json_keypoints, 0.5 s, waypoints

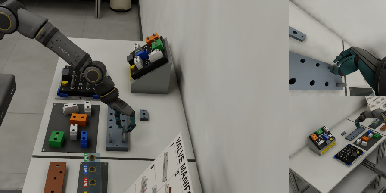R 615 -159 54, 0 0 -100, 91 -42 0, 16, tips 13 24 105, 18 53 105, 3 53 105. Base. Camera 568 -1222 880, 8 83 -55, 100 -5 8
{"arm": {"points": [615.0, -159.0, 173.8, 598.8, -151.4, 53.7, 631.6, -166.7, 53.8], "thumb": [12.7, 24.4, 105.0], "index": [17.9, 53.2, 105.3], "middle": [3.4, 53.2, 104.9]}, "base": [0.0, 0.0, 0.000]}

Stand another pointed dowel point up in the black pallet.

{"arm": {"points": [614.9, -158.9, 159.8, 598.4, -151.2, 39.7, 632.1, -167.0, 39.8], "thumb": [12.4, 23.7, 105.0], "index": [18.0, 53.1, 105.3], "middle": [3.5, 53.3, 105.7]}, "base": [0.0, 0.0, -0.001]}
